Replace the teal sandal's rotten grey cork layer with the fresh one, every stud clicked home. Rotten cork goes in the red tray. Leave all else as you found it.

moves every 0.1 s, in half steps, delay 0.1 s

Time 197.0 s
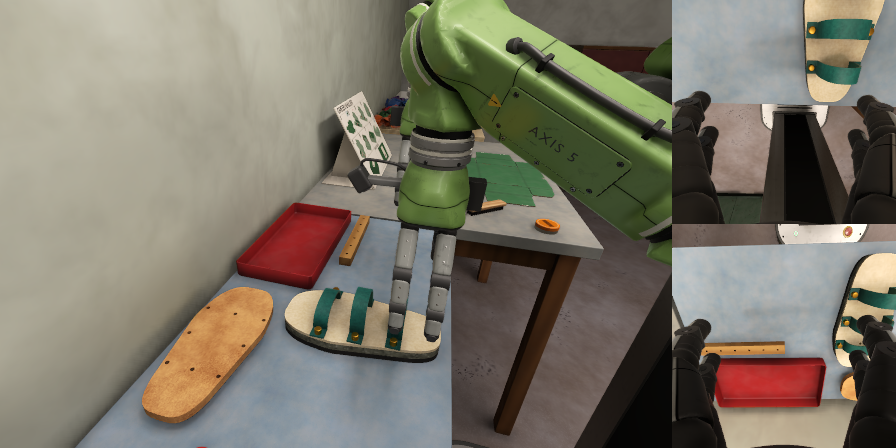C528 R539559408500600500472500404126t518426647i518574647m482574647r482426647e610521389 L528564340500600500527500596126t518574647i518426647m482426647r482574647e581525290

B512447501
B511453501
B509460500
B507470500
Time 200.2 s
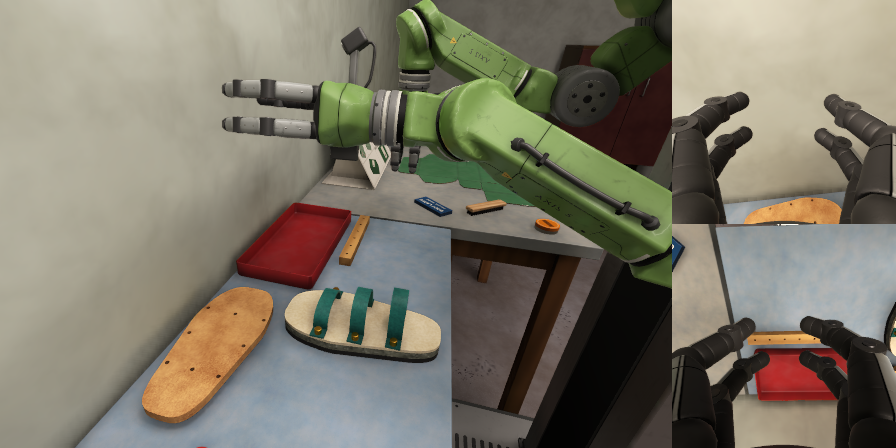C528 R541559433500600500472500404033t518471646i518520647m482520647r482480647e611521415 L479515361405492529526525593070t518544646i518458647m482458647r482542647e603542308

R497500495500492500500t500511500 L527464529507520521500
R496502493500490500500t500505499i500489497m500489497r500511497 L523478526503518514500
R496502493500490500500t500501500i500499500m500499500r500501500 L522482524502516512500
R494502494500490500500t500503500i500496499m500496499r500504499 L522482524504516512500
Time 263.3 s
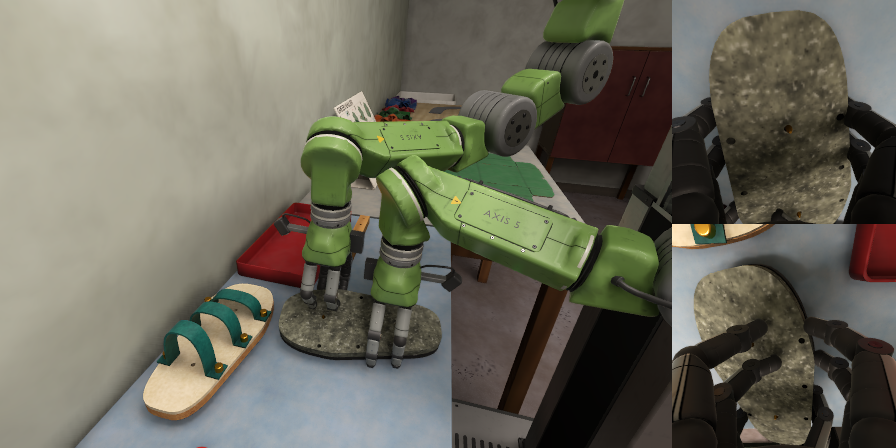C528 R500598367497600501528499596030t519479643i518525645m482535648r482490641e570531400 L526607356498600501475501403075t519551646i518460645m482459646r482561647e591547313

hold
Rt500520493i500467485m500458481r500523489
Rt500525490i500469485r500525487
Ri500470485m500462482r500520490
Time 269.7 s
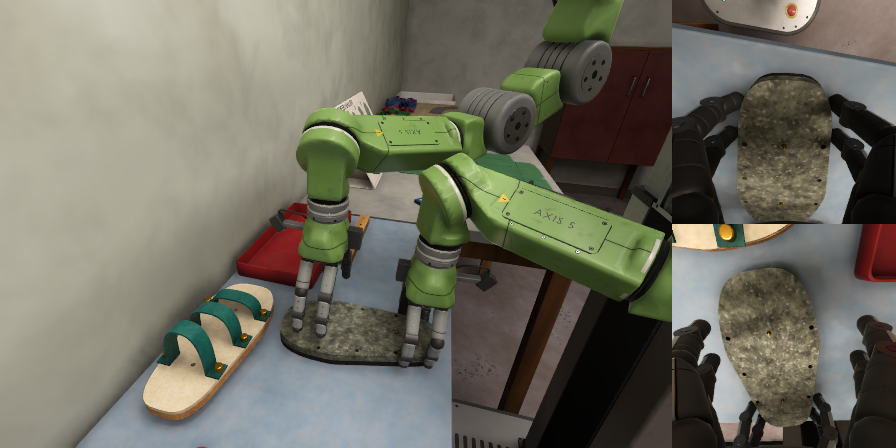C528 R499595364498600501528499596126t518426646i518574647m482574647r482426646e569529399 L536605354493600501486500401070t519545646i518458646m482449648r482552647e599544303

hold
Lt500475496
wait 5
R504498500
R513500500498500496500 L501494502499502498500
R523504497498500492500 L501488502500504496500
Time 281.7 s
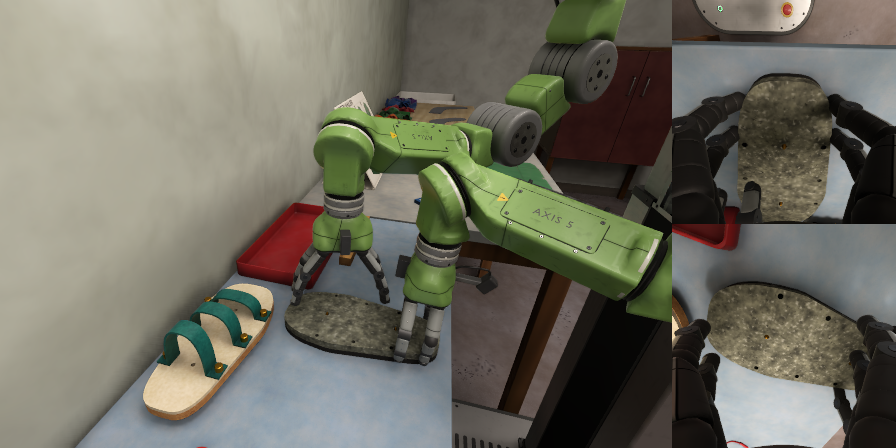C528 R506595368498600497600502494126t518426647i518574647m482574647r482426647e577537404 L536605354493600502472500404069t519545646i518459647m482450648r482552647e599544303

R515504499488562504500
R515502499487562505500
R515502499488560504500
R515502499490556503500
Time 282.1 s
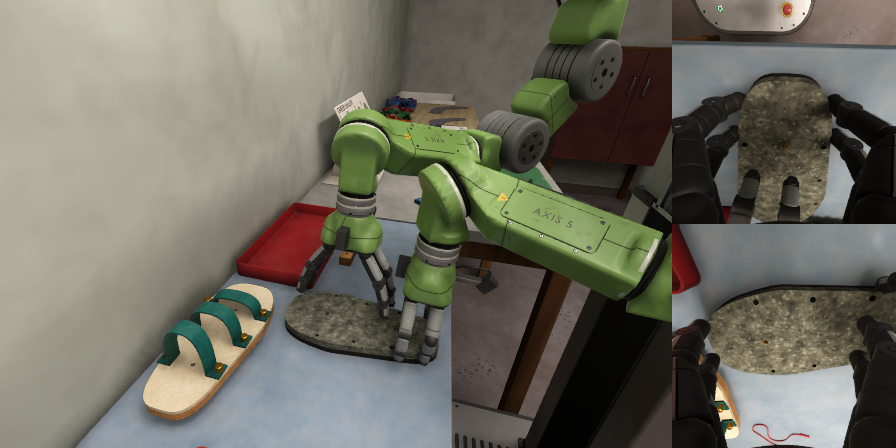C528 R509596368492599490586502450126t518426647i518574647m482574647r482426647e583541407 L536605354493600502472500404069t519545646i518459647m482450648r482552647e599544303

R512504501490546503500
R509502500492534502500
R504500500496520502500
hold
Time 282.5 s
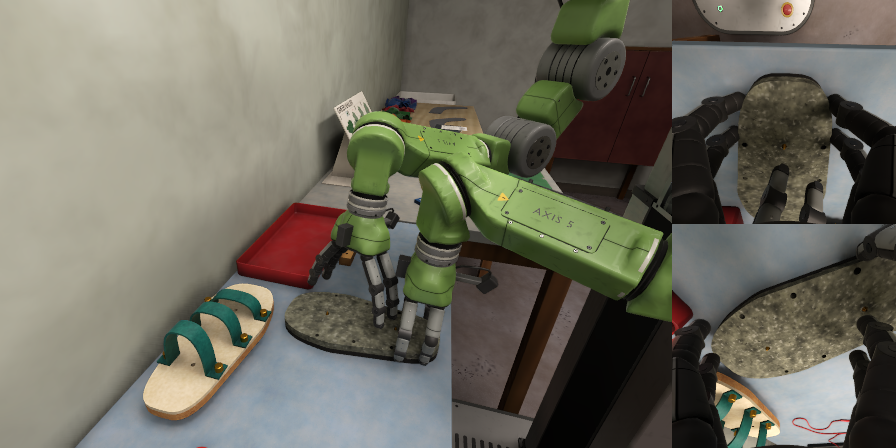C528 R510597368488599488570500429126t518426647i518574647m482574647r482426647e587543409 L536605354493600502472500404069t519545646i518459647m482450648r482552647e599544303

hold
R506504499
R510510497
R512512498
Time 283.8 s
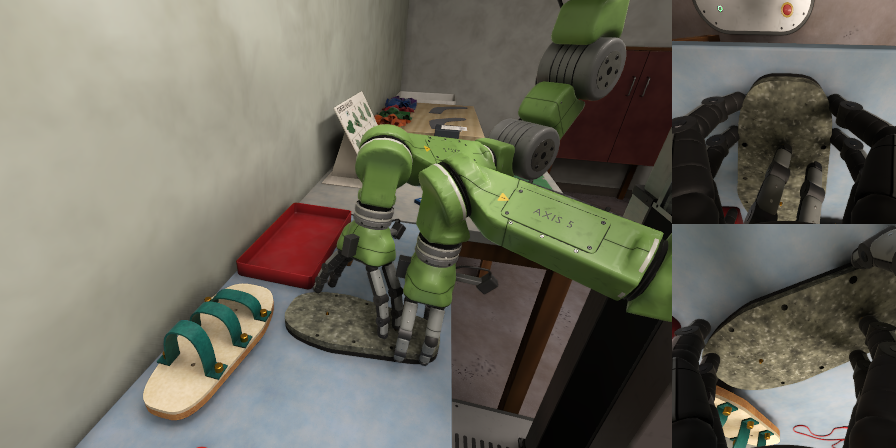C528 R513601367487598488570501429126t518426647i518575646m482574647r482426647e589544410 L536605354493600502472500404069t519545646i518459647m482450648r482552647e599544303

R504510503504500503500i500498501
R504512503 L500496500
R505514504505502504500 L500494500499500498500
R503514505i500495503 L500490500
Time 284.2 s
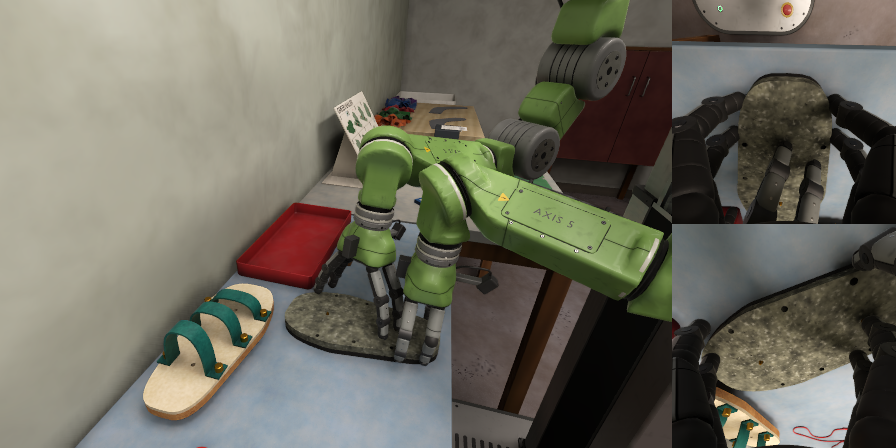C528 R513602367487599489570501428126t518426647i518579644m482574647r482426647e589544410 L536605354494600502472500404069t519545646i518459647m482450648r482552647e598544304

R502514504i500492504 L498490501499500498500
Ri500490505 L499492503499500498500
Ri500488505
Ri500487506 L501492502
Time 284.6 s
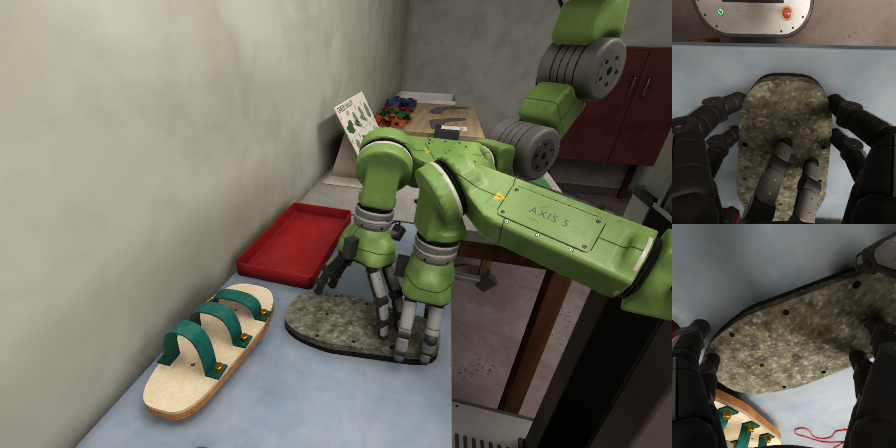C528 R513602367487599488570501428126t518426646i518580644m482574647r482426647e589544410 L536605354495600501472500404069t519545646i518459647m482450648r482552647e598544304

Ri500486506
R504510503505500504500i500484506
R503502501502500504500i500483506
R500492500501500502500i500483506 L501494502
R497486499i500484506
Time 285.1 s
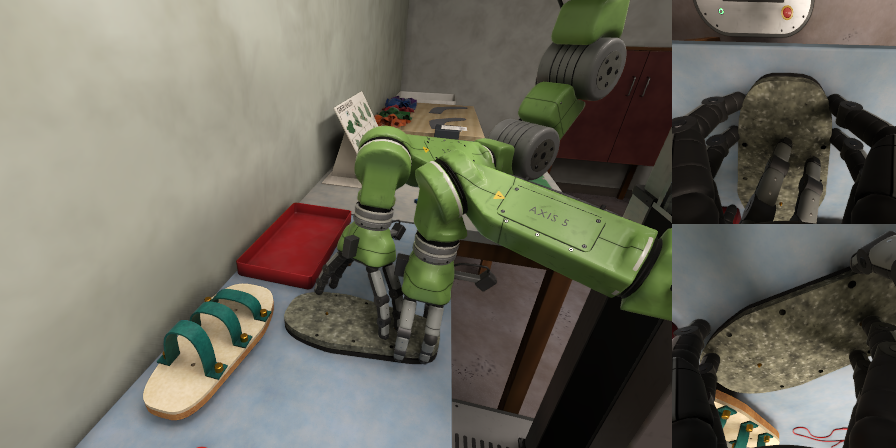C528 R513601367489599487570499429126t518426646i518575646m482574647r482426647e589544410 L536604355495600502472500404069t519544646i518459647m482450648r482552647e598544304

R497486499502500504500i500486505
R498490501i500489503 L504500498
Ri500498500
Ri500509497
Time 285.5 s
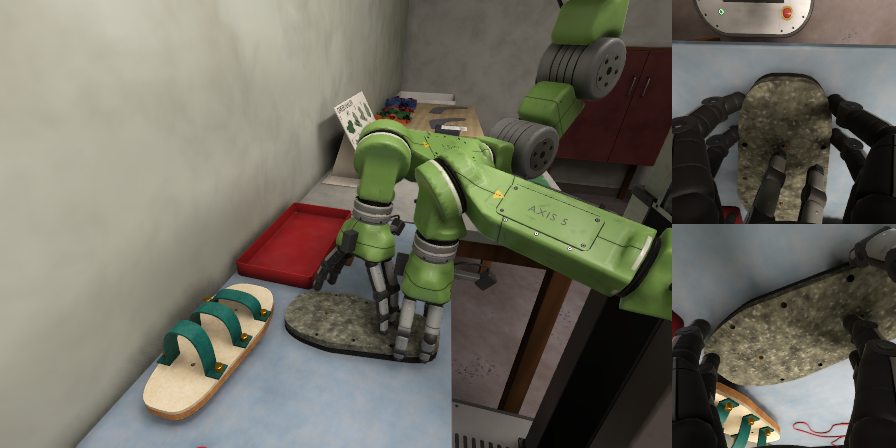C528 R512599367488599488570500429120t518426647i518562651m482574647r482426647e588544410 L536604354495600501472500404069t519544646i518459647m482450648r482552647e598544304

R503498501500500500500i500511496
Ri500509497
R502500499
R502500499
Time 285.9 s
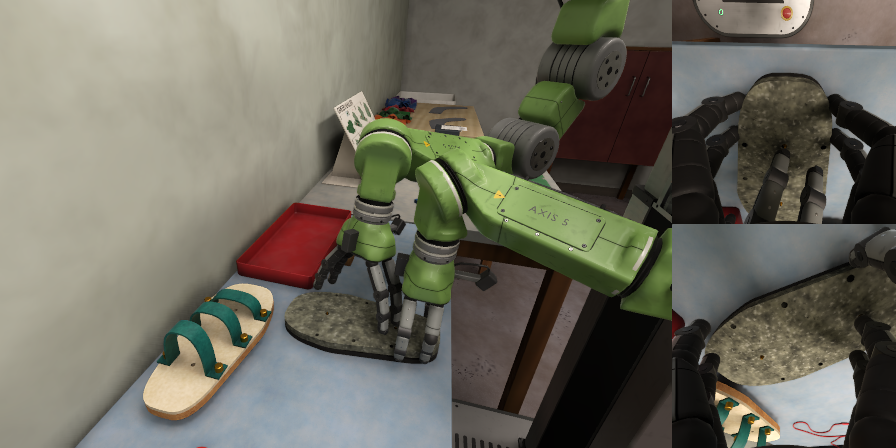C528 R512599367488599488570500429126t518426647i518573647m482574647r482426647e588544410 L536604354495600501472500404069t519544646i518459647m482450648r482552647e598544304

L501496502
R501494502 L501494502
R501492502 L500494500499500498500
R503494501 L500494500
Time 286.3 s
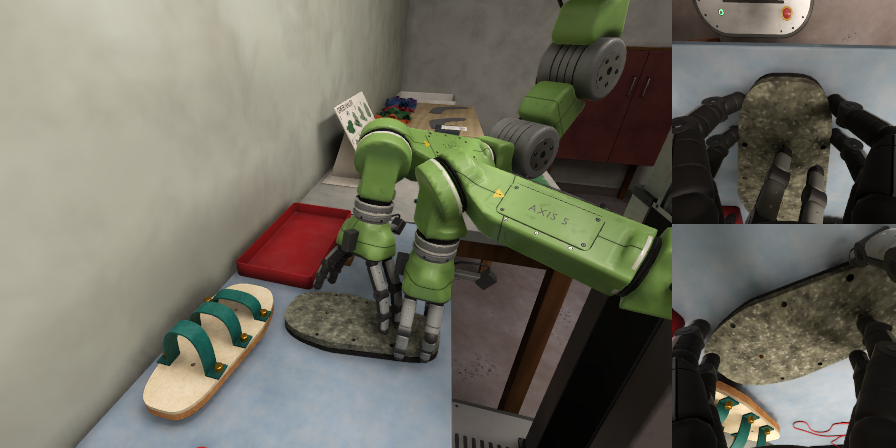C528 R512598367488599488570500429126t518426646i518574647m482574647r482426647e588544410 L536603354496600501472500404069t519544646i518459647m482450648r482552647e598544305

R503496501 L501494502501500497500
hold
hold
hold
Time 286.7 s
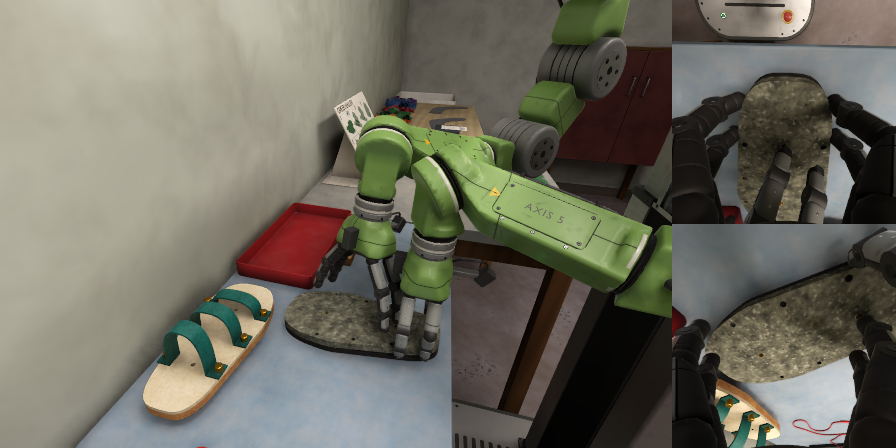C528 R513598367488599488570500429126t518426646i518574647m482574647r482426647e588544410 L536603355497600501472501404069t519544646i518459647m482450648r482552647e597544305

R486494503505500504500t500506500i500495500m500494500r500506500 L502502499499500503500
R469488506511502508500t500512500i500489500m500489500r500511500 L502504499500500504500
R451480506517504511500t500512500i500489500m500489500r500511500 L503504501
R437478509521504514500t500505501i500498501m500498501r500502501 L503504501501500502500
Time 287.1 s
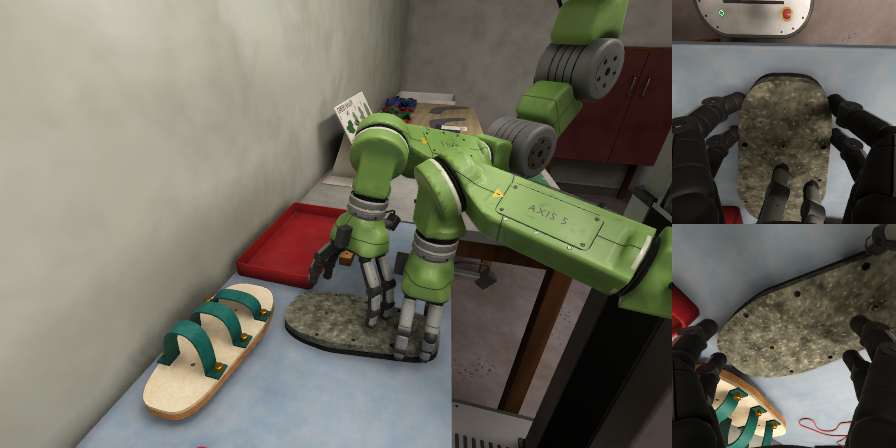C528 R506596368483598496569509428110t518437647i518563647m482563647r482436647e584542407 L536604354495600501472500404069t519544646i518459647m482450648r482552647e598544304

R424486514516502512500t500509502i500485502m500485502r500515502 L502502499501500502500
R423496517509502509500t500498499i500497499m500497499r500502499 L502500499
R435500515t500499499i500500498m500500498
R454502511t500500499i500500499m500499499r500500499
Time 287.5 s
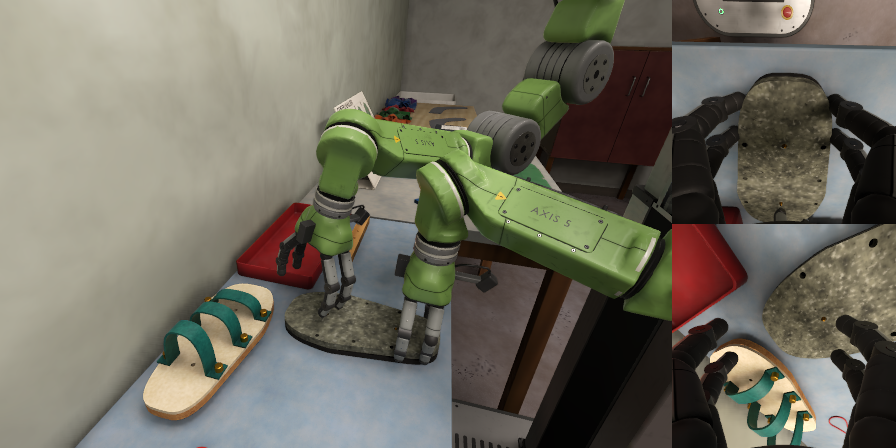C528 R490594371477597504567519428103t518439647i518558647m482558647r482441647e573539402 L536604354495600502472500404069t519544646i518459647m482450648r482552647e598544304

R475502509t500515501i500479501m500479501r500521501
Rt500501500i500501500m500502500r500499500
Rt500496499m500508499r500493499
R504498500
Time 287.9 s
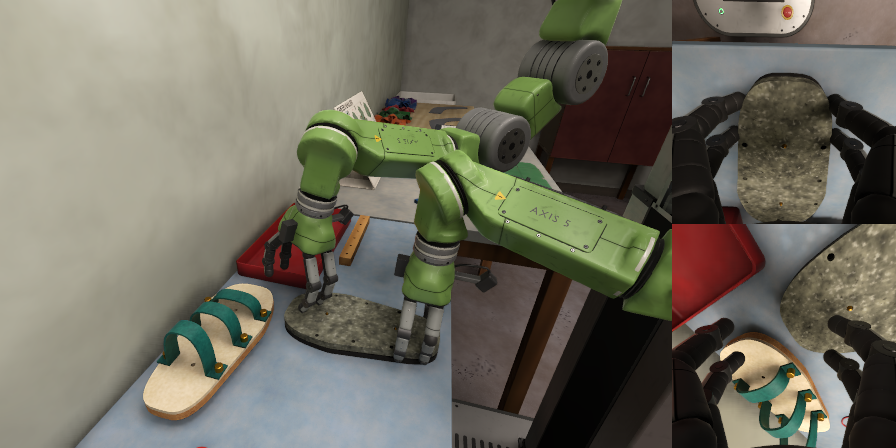C528 R486595372477597504567519428096t518443647i518555648m482555648r482445648e571538402 L536604354495600502472500404069t519544646i518459647m482450648r482552647e598544304

hold
Ri500502499
R505502502 L501498502
R510508501
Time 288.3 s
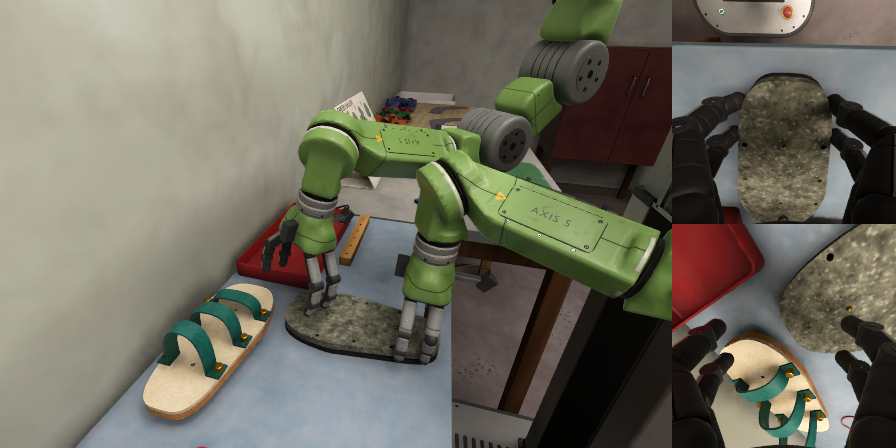C528 R487595372477597504567519428103t518440646i518559647m482560647r482440647e571538402 L536604354495600502472500404069t519544646i518459647m482450648r482552647e598544304

R512512501
R507510501
R503506501
hold
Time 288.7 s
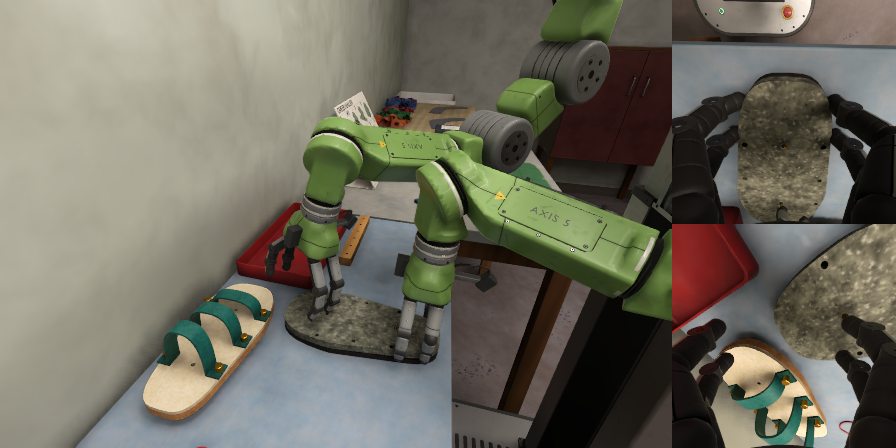C528 R488597372477597504567519428104t518440646i518560646m482560647r482440647e572539403 L536604354495600502472500404069t519544646i518459647m482450648r482552647e598544304

hold
hold
R502504504
R503508505
R503510505503500501500
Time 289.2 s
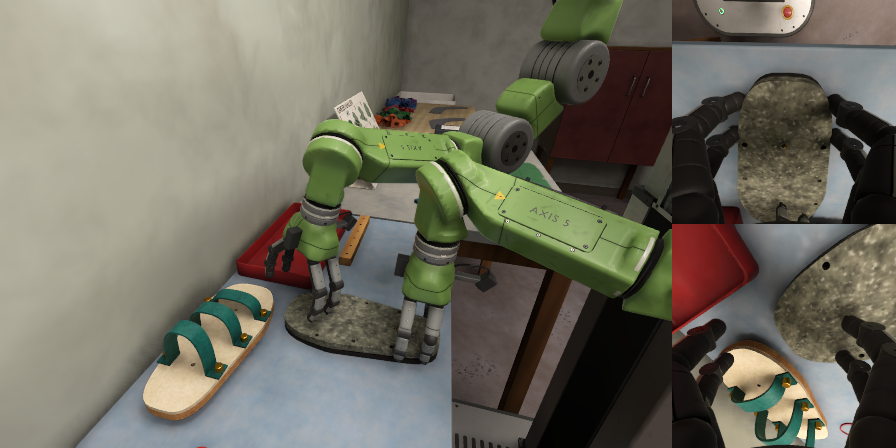C528 R488598372477597504567519428104t518440646i518560646m482560647r482440647e572540403 L536604354495600502472500404069t519544646i518459647m482450648r482552647e598544304

R505512504
hold
Ri500499501
hold
R505510504504500503500i500499502
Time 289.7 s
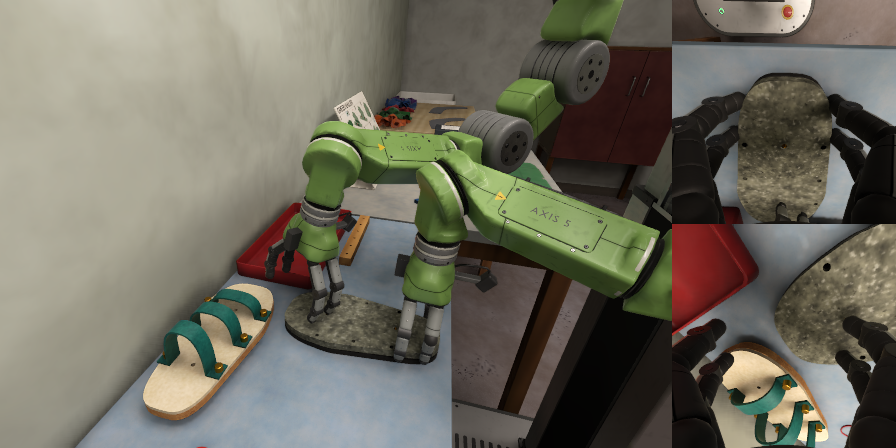C528 R488598373477597504567519428104t518440646i518560646m482560647r482440647e572539403 L536604354495600502472500404069t519544646i518459647m482450648r482552647e598544304

hold
hold
R503516505
R502520508505500504500
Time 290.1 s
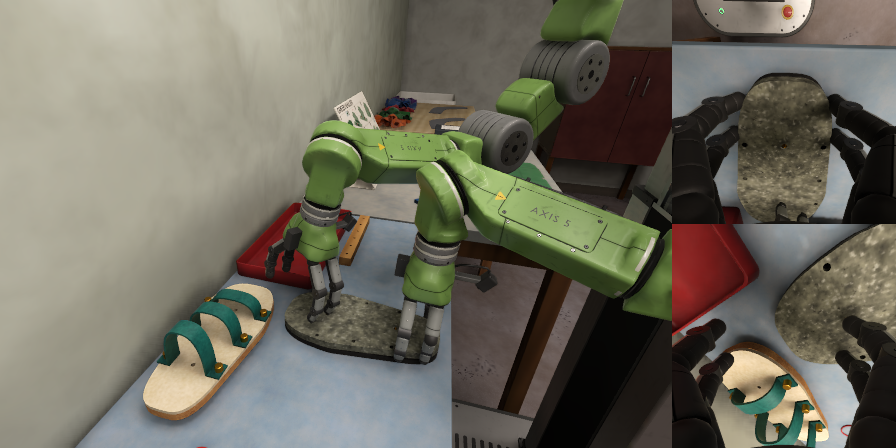C528 R488598373477597504567519428105t518440646i518561646m482560647r482440647e572539403 L536604354495600502472500404069t519544646i518459647m482450648r482552647e598544304

R504522507 L500494500499500498500
R506524506i500497502 L500490500
L498488501498500496500
L498486501498500496500
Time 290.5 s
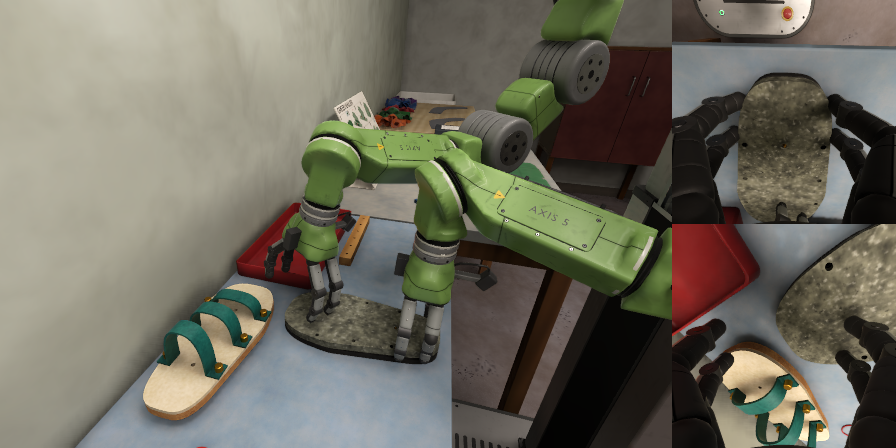C528 R487598373477597504567519428105t518440646i518562646m482560647r482440647e572539403 L536604354496600501472500404069t519544646i518459647m482450648r482552647e597544305

Ri500496503
L500492500499500498500
hold
hold
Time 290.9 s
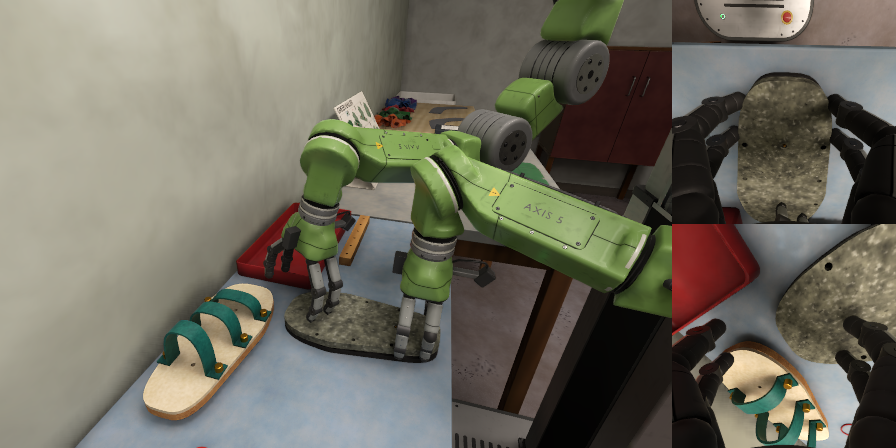C528 R487598373478597504567518428105t518440646i518561646m482560647r482440647e571539403 L536603354498600501472500404069t519544646i518459647m482450648r482552647e597544306

R505516504506500506500i500496502 L501496502501500502500
R504508503504500503500t500497500i500499502m500503500r500497500 L501500502
R504498503501500502500t500491500i500506502m500509500r500491500 L503502501499500503500
R501490502498498501500t500488501i500514501m500514500r500486500 L502502499499500503500
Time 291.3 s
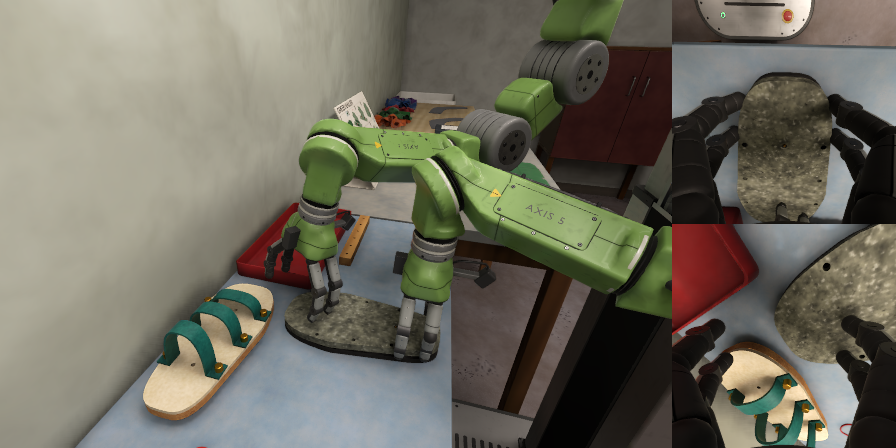C528 R488598373479598503567517428109t518436646i518561648m482564647r482436647e571539403 L536604354496600501472500404069t519545646i518459647m482450648r482552647e597544305

R494490501496490497500t500492501i500516499 L503500501501500502500
R489492501493484495500t500495500i500507498 L503500501501500502500
R488500502487480493500i500500499
R485504501485480492500
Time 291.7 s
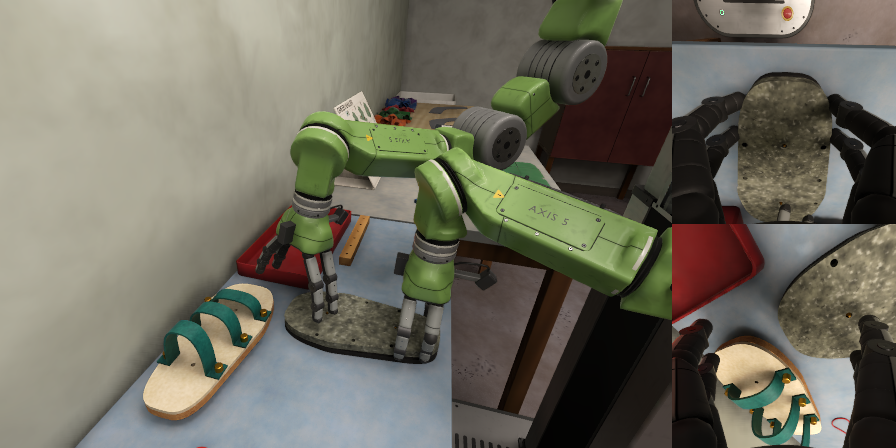C528 R485597373483598495575510435126t518426647i518574647m482575647r482425647e568538404 L536604354495600502472500404069t519544646i518459647m482450648r482552647e598544304

R487508500486484492500
R489508501491488491500
R495506503494492494500 Li501540489m501538495r501457494
R499502503 Li501540489m501538495r501457494
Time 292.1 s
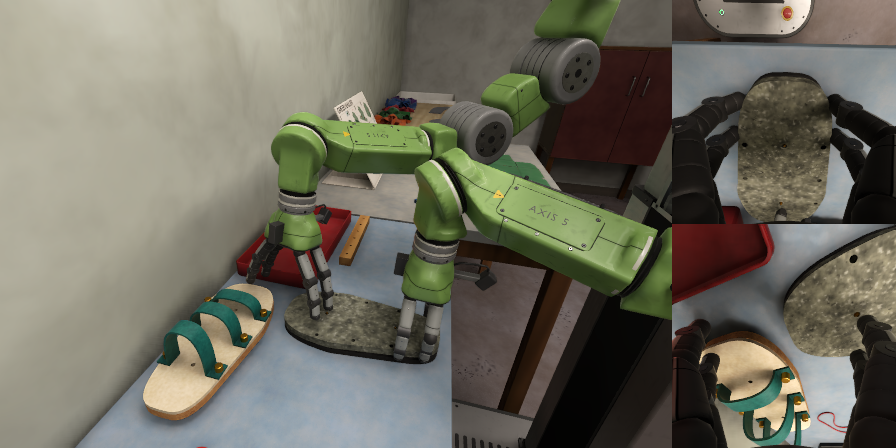C528 R483599372490599486581500442126t518426647i518574647m482574647r482425647e563536404 L536604354495600502472500404069t519544646i518459647m482450648r482552647e598544304

R503504501 L503500501i501540488m501538494r501457493
Li501540488m501538494r501457493
Li501540489m501538495r501457494
R503500501 Li501540489m501538495r501457494
Li501540489m501538495r501457494
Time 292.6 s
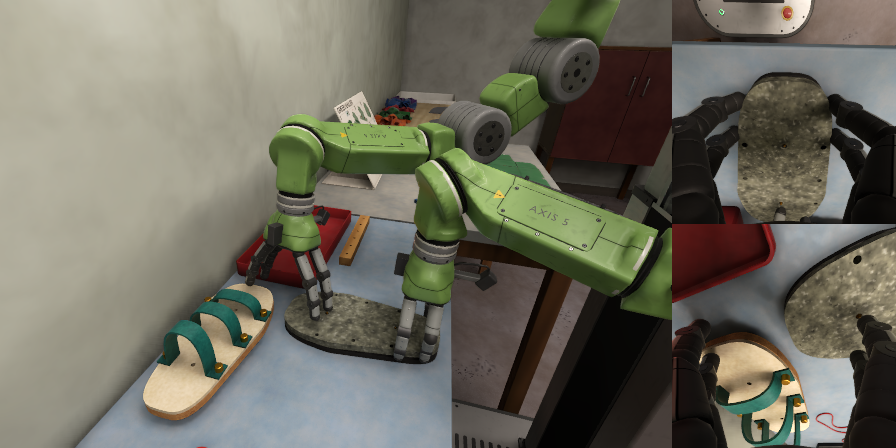C528 R483599372490598486582500442126t518426647i518574647m482574647r482425647e563536405 L536604354495600502472500404069t519545646i518459647m482450648r482552647e598544304

Li501540488m501538494r501457493
Li501540488m501538494r501457493
R501504502 Li501540489m501538495r501457494
R501508502 Li501540489m501538495r501457494
R500510504501500502500 L503498501i501540489m501538495r501457494
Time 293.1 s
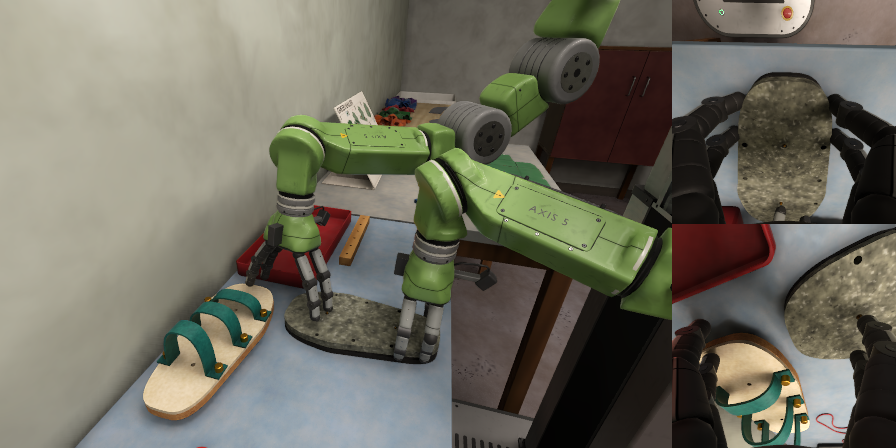C528 R483600373490599486582500442126t518426647i518574647m482574647r482425647e563536405 L536604354495600502472500404069t519545646i518459647m482450648r482552647e598544304

R499510507r500501500 L503496501i501540488m501538494r501457493
R499512507501502502500 L500494500499500498500i501540488m501538494r501457493
R501514506502502504500i500496501 L500492500i501540488m501538494r501457493
Ri500494502r500500499 L501490502499500498500i501540489m501538495r501457494
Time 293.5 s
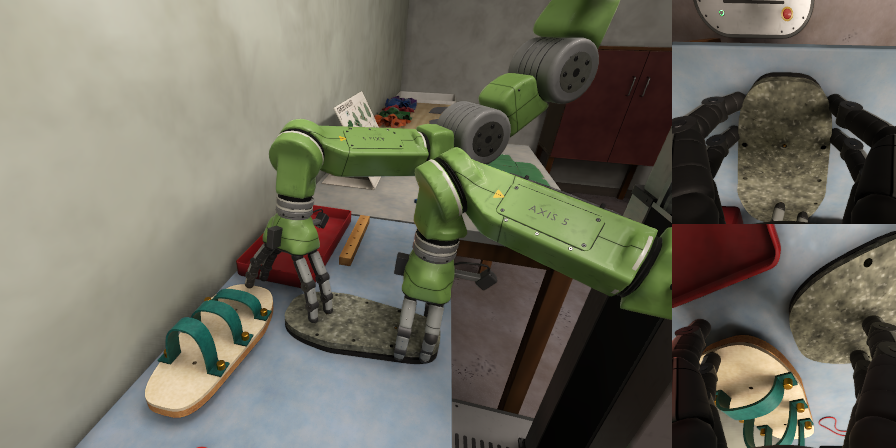C528 R482601373489598486581501441126t518426647i518579644m482574647r482427647e563536405 L536604354496600501472500404069t519545646i518459647m482450648r482552647e598544305

Ri500492503 L501490502498500496500i501540489m501538495r501457494
R504510503i500490504r500499499 L498490501500500496500i501540488m501538494r501457493
Ri500489505 L498490501500500496500i501540488m501538494r501457493
Ri500488505 Li501540488m501538494r501457493
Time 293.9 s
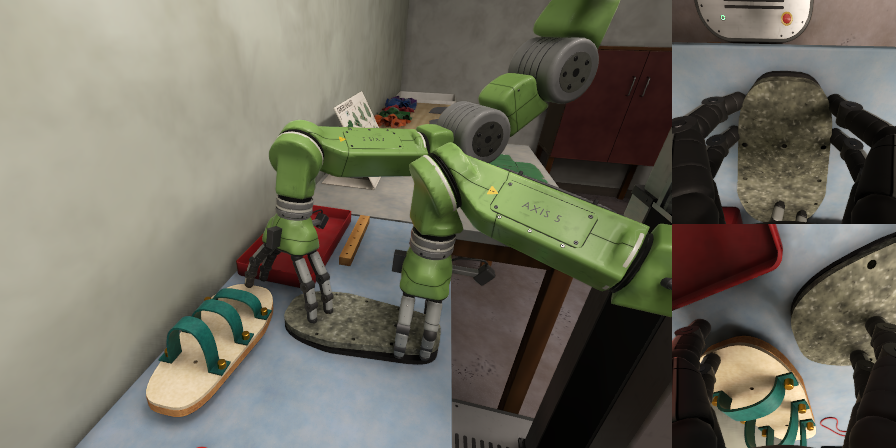C528 R482601374489598486581501442126t518426647i518580644m482574647r482426646e562536405 L536602354499600501472501404069t519545646i518459647m482450648r482552647e596544307

Ri500487505 Li501540489m501538495r501457494
Ri500486506 L501496502i501540489m501538495r501457494
Ri500485506r500499501 Li501540488m501538494r501457493
Ri500484506 Li501540488m501538494r501457493
R506506499504500503500i500483506r500500501 Li501540488m501538494r501457493
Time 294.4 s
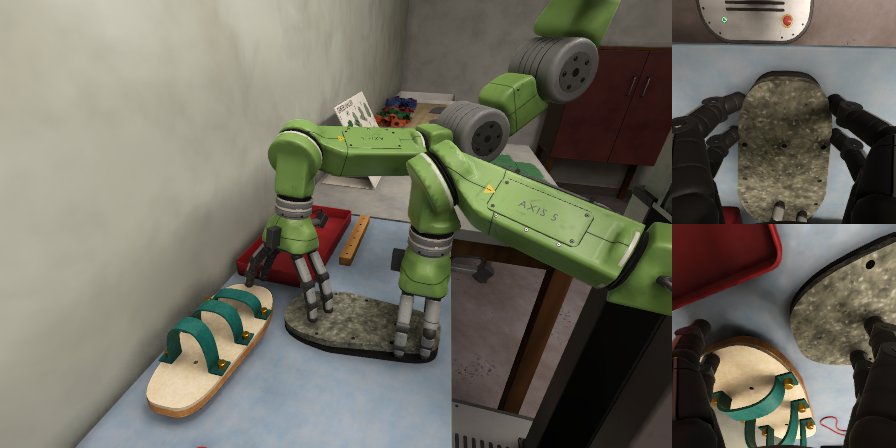C528 R482601374490598486581500442126t518426647i518579644m482574647r482425646e562536405 L536602354499600501472500404069t519545646i518459647m482450648r482552647e596544307

R507498496501500502500i500482506 L501498502i501539488m501538494r501457493
R505492497r500502500 Li501540489m501538495r501457494
R504486498 Li501540489m501538495r501457494
R504476500504500507500i500493503 Li501540488m501538494r501457493
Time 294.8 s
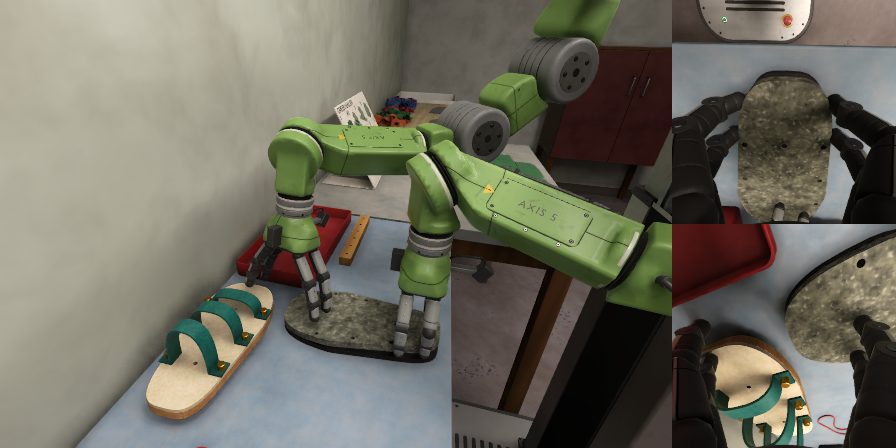C528 R483600373490599486581500442124t518426647i518566649m482574647r482426647e563536405 L535602355500600501472500404069t519545646i518459647m482450648r482552647e596544307

R504470500507500510500i500505499 Li501540488m501538494r501457493
R504478500i500510497e511496499 Li501540489m501538495r501457494
Ri500510496e504492500 Li501539489m501538495r501457494e501504497
Li501540488m502538494r501457493
